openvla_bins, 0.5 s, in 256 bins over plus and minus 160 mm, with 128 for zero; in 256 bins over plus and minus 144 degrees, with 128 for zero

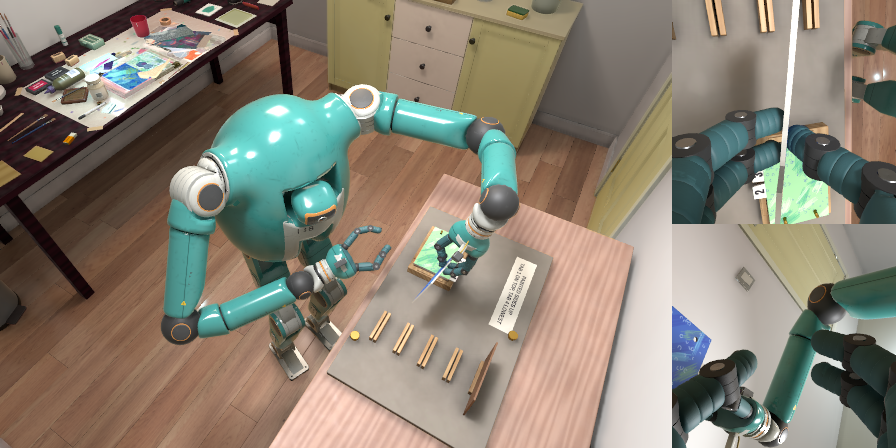R 113 42 1152, 87 -49 3, -49 -87 5, 33, tips 0 -26 145, 12 25 147, -12 25 147. L 262 97 1061, -25 59 77, -76 -61 23, 0, tips 0 9 145, 12 -7 146, -12 -7 146. Base. Camera 1100, 0 -64 -77

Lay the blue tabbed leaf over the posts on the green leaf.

139 130 122 128 128 128 68 128 128 128 128 128 128 128 128 128 151 49 183 128 117 144 0 128 128 128 128 128 128 128 128 128 128 128 128
